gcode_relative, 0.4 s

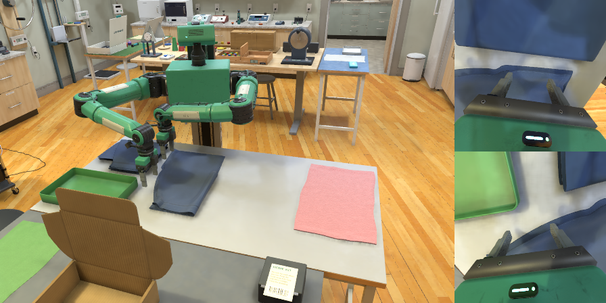R 606 -182 43, 0 -1 -100, -96 27 0, 85. L 383 -143 46, 0 0 -100, -96 27 -1, 75. Base. Camera 1886 219 854, -88 -4 -47, -3 100 -3

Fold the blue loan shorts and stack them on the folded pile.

T1 G91 G1 X-3.2 Y4.9 Z12.1 A0.0 B0.0 C0.0 S80.7
T2 G91 G1 X19.9 Y47.6 Z17.7 A0.0 B0.0 C0.0 S72.1
